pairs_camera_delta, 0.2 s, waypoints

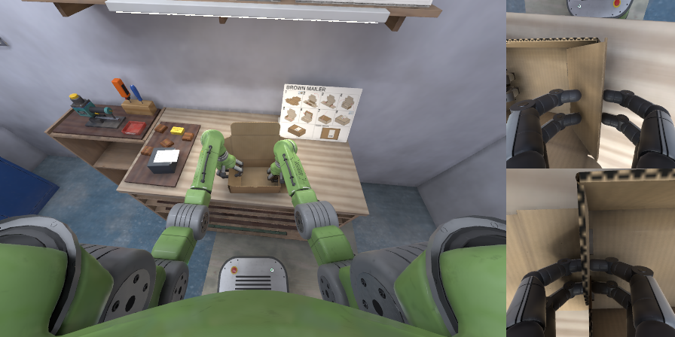R 128 56 900, -1 53 85, -100 0 -1, 0, tips 19 -9 128, 18 4 128, -18 7 129, -18 -8 129. L -101 28 851, 22 54 81, -98 13 18, 26, tips 19 22 131, 18 -20 130, -18 -20 130, -18 22 130. Base. Head 0 57. Camera 776, 1 -56 -83

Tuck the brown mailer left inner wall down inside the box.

R: position x=+0 y=+10 z=+10 rotation rx=-0.9 ry=-0.1 rz=+0.1 thumb thumb_x=+0 thumb_y=+6 thumb_z=-3 index index_x=+0 index_y=-10 index_z=-5 middle middle_x=+0 middle_y=-13 middle_z=-6 ring ring_x=+0 ring_y=+14 ring_z=-7 | L: position x=+2 y=-2 z=-2 rotation rx=+0.1 ry=+5.4 rz=-3.6 grip=-15 thumb thumb_x=+0 thumb_y=-5 thumb_z=-5 index index_x=+0 index_y=+4 index_z=-1 middle middle_x=+0 middle_y=+3 middle_z=-1 ring ring_x=+0 ring_y=-7 ring_z=-4 | base forward=+0 left=+0 turn_left=+0.0 | head pan=+0.0 tilt=-0.1
